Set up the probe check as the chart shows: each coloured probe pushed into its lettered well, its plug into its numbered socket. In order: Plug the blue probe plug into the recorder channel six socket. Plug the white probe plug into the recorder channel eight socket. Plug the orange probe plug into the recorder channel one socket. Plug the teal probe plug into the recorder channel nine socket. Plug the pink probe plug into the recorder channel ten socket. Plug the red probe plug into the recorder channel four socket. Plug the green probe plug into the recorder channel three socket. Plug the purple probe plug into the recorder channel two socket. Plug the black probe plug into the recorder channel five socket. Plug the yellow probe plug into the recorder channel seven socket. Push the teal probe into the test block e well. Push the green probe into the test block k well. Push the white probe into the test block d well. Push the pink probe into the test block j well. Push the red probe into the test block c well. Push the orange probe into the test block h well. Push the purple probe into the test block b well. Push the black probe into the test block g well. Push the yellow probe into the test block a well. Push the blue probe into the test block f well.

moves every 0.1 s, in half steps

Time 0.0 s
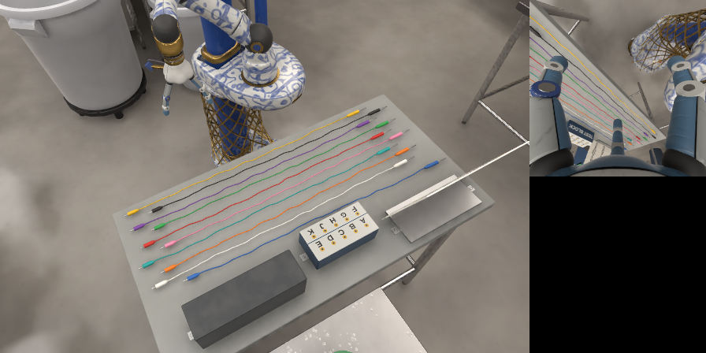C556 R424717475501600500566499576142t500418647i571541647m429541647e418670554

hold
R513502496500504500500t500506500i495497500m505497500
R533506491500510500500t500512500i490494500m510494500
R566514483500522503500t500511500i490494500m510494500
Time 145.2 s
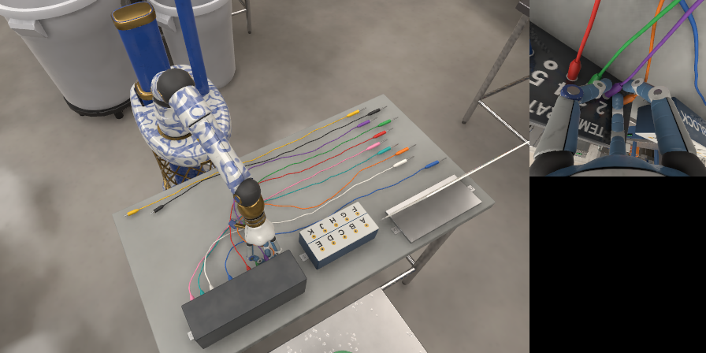C556 R489768357519591464582505557016t500482647i513508647m487507647e434669433

Ri496497500m504497500
Ri500499500m505497500
Rt500507497i492495495m508495495
Rt500520490i478487484m522487484
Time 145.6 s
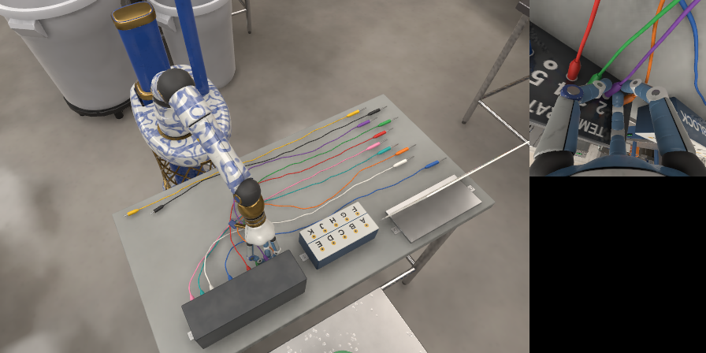C556 R489768357519591464582505557011t500482647i510506646m492506646e434669433

Rt500530482i467481472m532481471
Rt500532479i467480469m531480469
Rt500531480i469481471m529481472
R503498497i470481471
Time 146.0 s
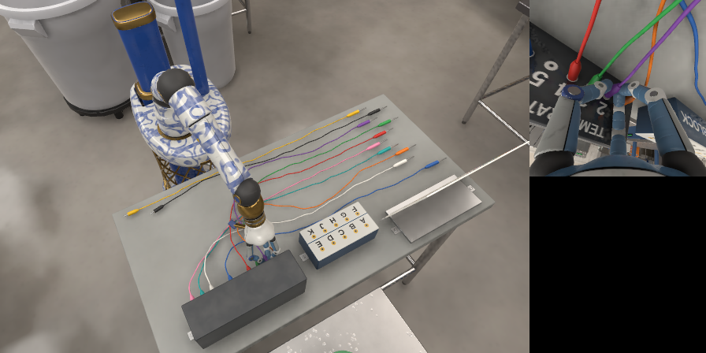C556 R489768357519591464582505556005t500483646i506506644m496505644e434669433

R506496497
R509494495m528481472
R510496490
R512496486
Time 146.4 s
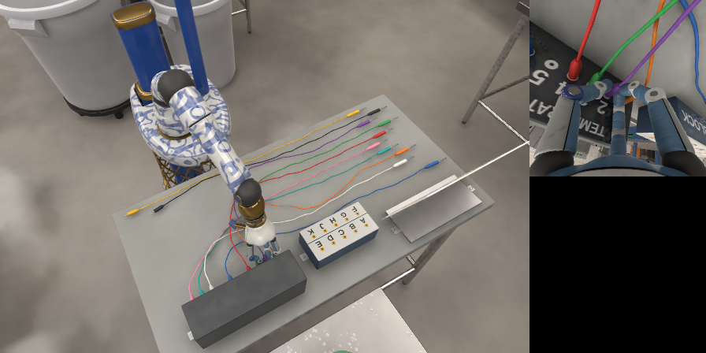C556 R489768357518592465583505556005t500483646i506506644m497505643e435670433

R513496485
R513498485
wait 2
R513496488
R515496489
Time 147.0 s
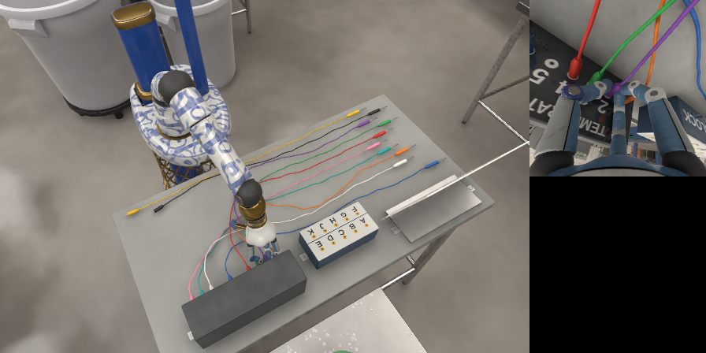C556 R490768356518592465583505556005t500483646i507505644m498505643e435670432

R516496491
R516494491
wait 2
R516496491
hold
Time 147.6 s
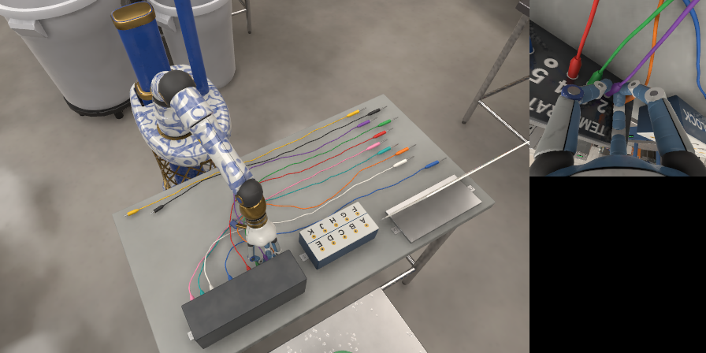C556 R490768356518592465583505555004t500483646i507505644m498504643e435670433

R517496492
R519496491
hold
hold
R510496493t500525486i475485480m521486481
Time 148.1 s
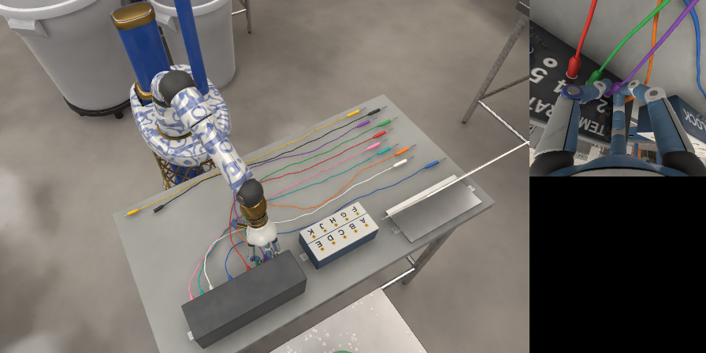C556 R490768356518592465583505555004t500482647i507504644m498504643e436670433

R504496496496496496500t500509496i491495495m508495495
R499496499t500499500i500500501m499500500
R496496501496498498500t500499500i501501500m499501500
R496498501t500499499i501501499m499501499
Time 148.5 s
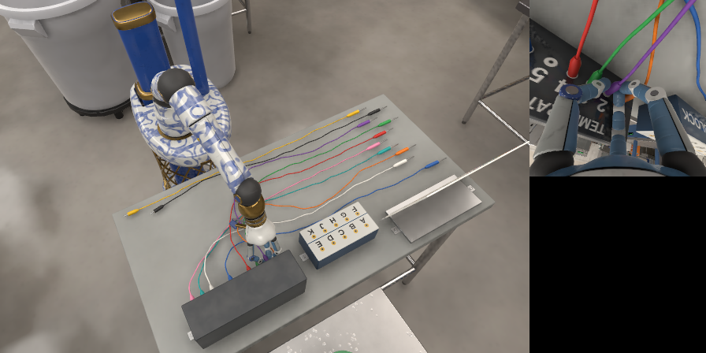C556 R490768356520591463583505556009t500479647i509506646m496505644e435669434

Rt500499499i501500498m499501499
Rt500498499i502500499m498501499
Ri502500499
hold
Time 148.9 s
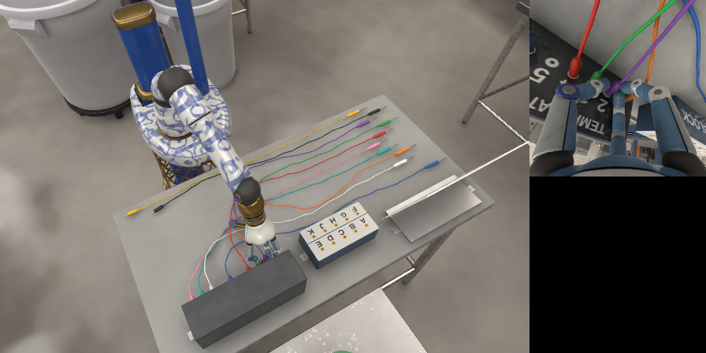C556 R489768357520591463583505556013t500478646i511507644m494506643e434668434

Rt500498501
Rt500497501
R499500501
R497502503503500500500
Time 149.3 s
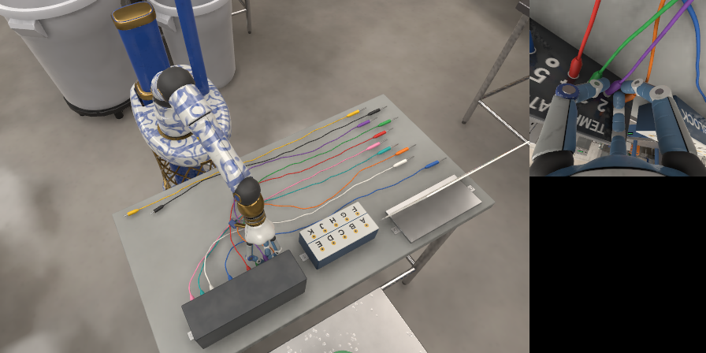C556 R489768357520591463583505556014t500478646i512507644m493506643e434668434

R494502503t500503501i501500503m496500504
R496502501
R499502501501500501500t500504500i500500502m498499503
Rt500505500i496498500m502498501
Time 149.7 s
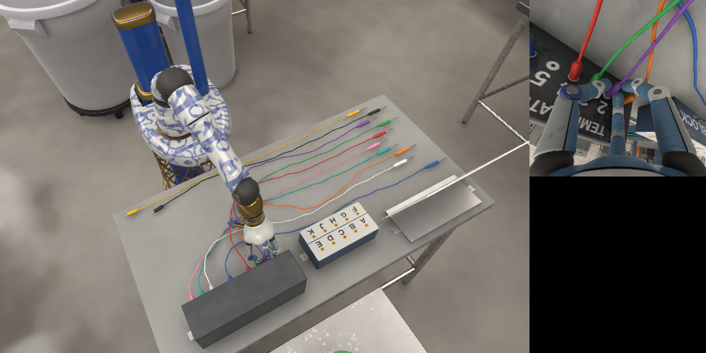C556 R489768357519591464582505556015t500481647i513508647m490507646e434668434

R500500500t500505500i496497500m499500500
Rt500501500i499499500m500499500
Rt500511494i487492491m513491491
Rt500522487i474484479m527484480
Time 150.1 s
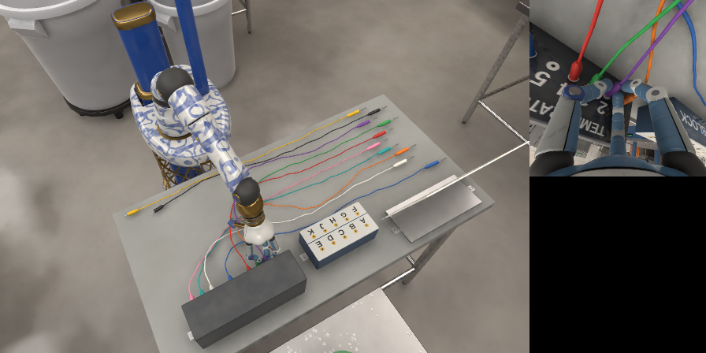C556 R489768357519591464582505556011t500483647i511507647m491506646e434668434

Rt500530480i466479468m534479468
Ri471480472m528480472
Rt500530480i471480473m529480471
R504498499
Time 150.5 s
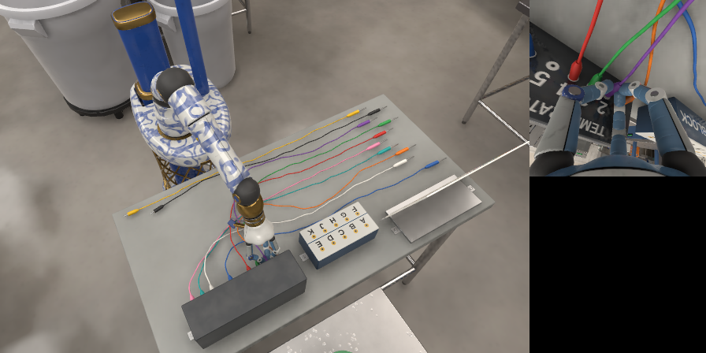C556 R489768357519591464582505556005t500485646i507506644m496506644e434668434

R506498497
R509498495
R510498490
R512498486t500529481i472479473
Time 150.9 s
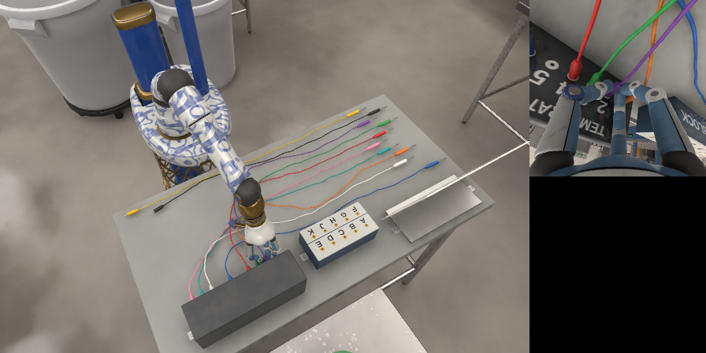C556 R489768357518592465583505556005t500485646i507507644m497506644e434669433

R512498486
hold
hold
hold
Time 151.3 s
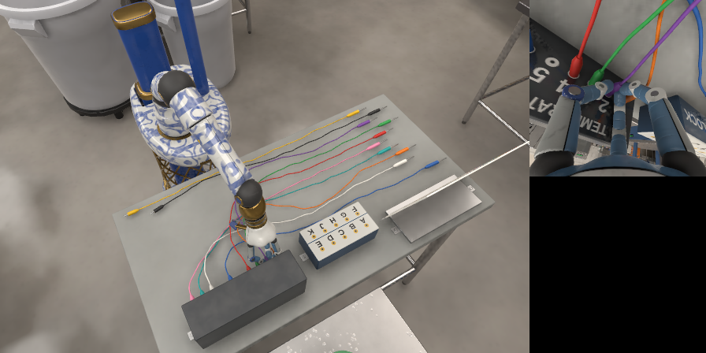C556 R490768356518592465583505556005t500485646i507506644m497506644e435670432

R503498500497498497500t500524486i476483480m524483478
R500498503t500510496i490492494m510493493
R495498507t500499500i501500500m500501500
R494498508497500500500t500499500i501500500m499501500
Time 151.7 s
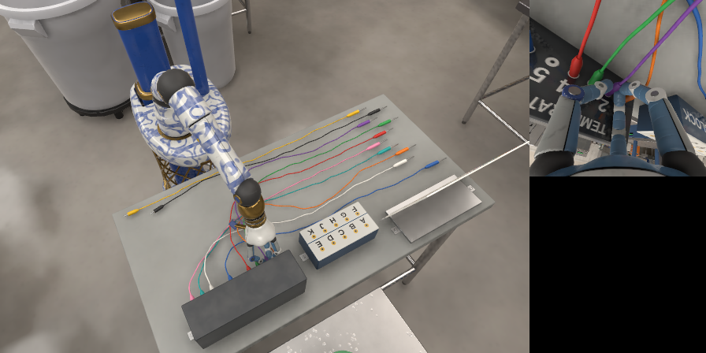C556 R490767356520591464583505556007t500483647i507507645m496506645e434669433

R494500508t500499499i502501499m499501499
Rt500498499i502501499m499501499
Rt500497499i503502499m498502499
Ri502501500
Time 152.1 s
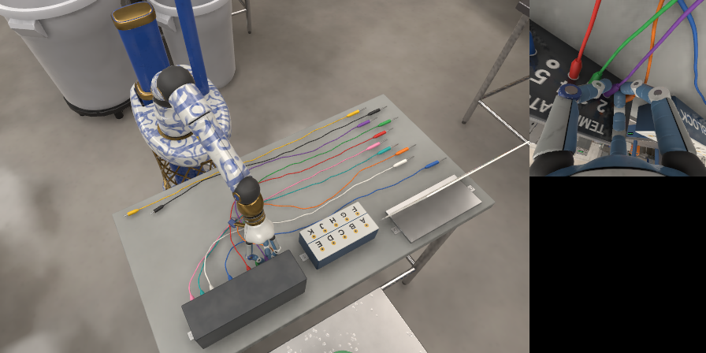C556 R489768357519591463583505556012t500481646i510508644m494507644e434668434

Rt500499501i503501501m497502501
Rt500501501i504501502m492502502
R497496503i505501502m491502502
R488480517501504499500m492501502
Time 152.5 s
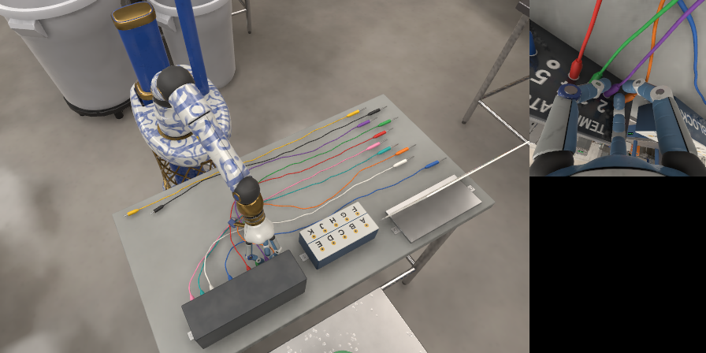C556 R489768357519591463583505556017t500480646i513509645m489509645e434668434

R476462533504510499500t500499500i503501501
R456456546507524499500t500499500
R436464551511536500500t500497500i504502500m497502500
R420478552517546501500m497502500
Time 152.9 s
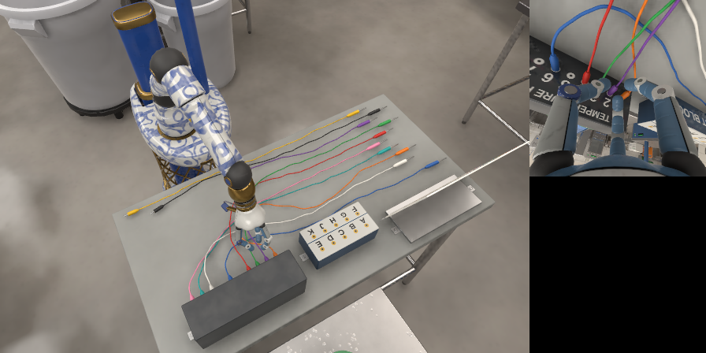C556 R480760366515592464590502543024t500479646i517510647m483510646e430658443

R412490549517552501500
R408496547518554502500t500499500
R406498546520554501500
R405498547520554501500
